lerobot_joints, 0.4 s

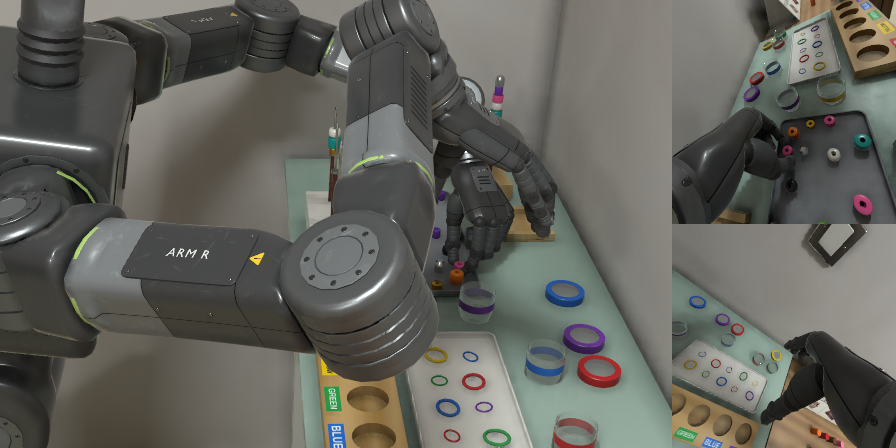R joints 112 35 -72 114 -106 101 -105, 471 -98 1055, 0 0 -100, 100 0 0, 96, tips 15 -12 123, 21 106 124, 4 106 125, -13 107 122, -28 104 102. L joints 90 53 -97 74 126 -59 -55, 543 269 780, -16 -7 -98, -42 91 0, 7, tips 15 -31 124, 15 -63 125, 7 -44 74, -10 -40 66, -21 -39 59. Torso joints 203. Base. Camera 235 -1071 1584, 8 87 -48, 100 -7 4
{"right_j1.pos": 111.6, "right_j2.pos": 35.1, "right_j3.pos": -72.3, "right_j4.pos": 114.1, "right_j5.pos": -105.7, "right_j6.pos": 101.1, "right_j7.pos": -105.5, "right_grip.pos": 100, "right_thumb_x.pos": 14.9, "right_thumb_y.pos": -12.0, "right_thumb_z.pos": 123.1, "right_index_x.pos": 21.1, "right_index_y.pos": 105.6, "right_index_z.pos": 124.2, "right_middle_x.pos": 3.9, "right_middle_y.pos": 106.3, "right_middle_z.pos": 125.3, "right_ring_x.pos": -12.6, "right_ring_y.pos": 106.7, "right_ring_z.pos": 121.6, "right_little_x.pos": -28.2, "right_little_y.pos": 104.4, "right_little_z.pos": 102.2, "left_j1.pos": 89.7, "left_j2.pos": 52.7, "left_j3.pos": -96.9, "left_j4.pos": 73.6, "left_j5.pos": 126.1, "left_j6.pos": -58.7, "left_j7.pos": -55.3, "left_grip.pos": 8, "left_thumb_x.pos": 14.7, "left_thumb_y.pos": -31.4, "left_thumb_z.pos": 124.4, "left_index_x.pos": 15.2, "left_index_y.pos": -63.3, "left_index_z.pos": 125.1, "left_middle_x.pos": 6.5, "left_middle_y.pos": -43.9, "left_middle_z.pos": 74.5, "left_ring_x.pos": -9.9, "left_ring_y.pos": -40.1, "left_ring_z.pos": 66.0, "left_little_x.pos": -21.1, "left_little_y.pos": -39.3, "left_little_z.pos": 59.2, "t1.pos": 203.3, "forward.pos": 0.0, "left.pos": 0.0, "turn_left.pos": 0.0}

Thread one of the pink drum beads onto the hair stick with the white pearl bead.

{"right_j1.pos": 111.6, "right_j2.pos": 35.1, "right_j3.pos": -72.3, "right_j4.pos": 114.1, "right_j5.pos": -105.7, "right_j6.pos": 101.0, "right_j7.pos": -105.5, "right_grip.pos": 100, "right_thumb_x.pos": 14.9, "right_thumb_y.pos": -12.0, "right_thumb_z.pos": 123.1, "right_index_x.pos": 21.1, "right_index_y.pos": 105.6, "right_index_z.pos": 124.3, "right_middle_x.pos": 3.9, "right_middle_y.pos": 106.3, "right_middle_z.pos": 125.3, "right_ring_x.pos": -12.6, "right_ring_y.pos": 106.7, "right_ring_z.pos": 121.6, "right_little_x.pos": -28.2, "right_little_y.pos": 104.3, "right_little_z.pos": 102.2, "left_j1.pos": 89.6, "left_j2.pos": 52.5, "left_j3.pos": -96.8, "left_j4.pos": 73.4, "left_j5.pos": 126.2, "left_j6.pos": -58.7, "left_j7.pos": -55.4, "left_grip.pos": 2, "left_thumb_x.pos": 14.8, "left_thumb_y.pos": -34.3, "left_thumb_z.pos": 124.5, "left_index_x.pos": 15.3, "left_index_y.pos": -60.2, "left_index_z.pos": 124.4, "left_middle_x.pos": 6.5, "left_middle_y.pos": -43.9, "left_middle_z.pos": 73.5, "left_ring_x.pos": -9.9, "left_ring_y.pos": -40.1, "left_ring_z.pos": 65.5, "left_little_x.pos": -20.9, "left_little_y.pos": -39.3, "left_little_z.pos": 59.2, "t1.pos": 203.4, "forward.pos": -0.1, "left.pos": -0.1, "turn_left.pos": 0.0}
